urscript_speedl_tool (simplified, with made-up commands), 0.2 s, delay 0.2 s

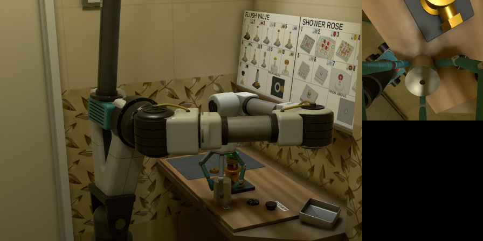R 119 680 1517, 0 100 0, 79 0 -62, 59, tips 0 -37 187, 31 18 187, -31 18 187. Camera 727, -1 27 96, 100 2 0

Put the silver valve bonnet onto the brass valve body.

speedl(in_tool([0.000, 0.000, 0.000, 0.00, 0.00, 0.00]), a=5)
rq_move(184)
set_thumb([0.000, 0.012, -0.026])
set_index([0.000, -0.001, -0.009])
set_middle([0.014, -0.006, -0.035])
